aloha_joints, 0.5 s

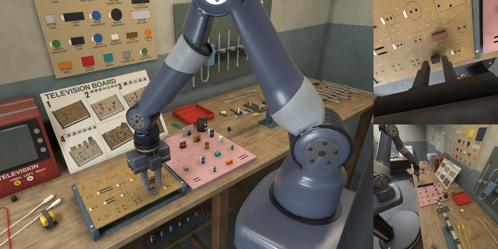R joints -23 40 100 0 39 39, 432 159 60, 0 0 -100, -28 -96 0, 28. Torso joints 525. Base. Camera -31 540 564, 57 -67 -47, -78 -63 -4
[-0.402, 0.706, 1.748, 0.005, 0.685, 0.683, 0.25, 0.525, 0.000, 0.000, 0.000]

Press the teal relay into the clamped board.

[-0.216, 0.568, 1.844, 0.005, 0.725, 0.498, 0.27, 0.525, 0.000, 0.000, 0.000]
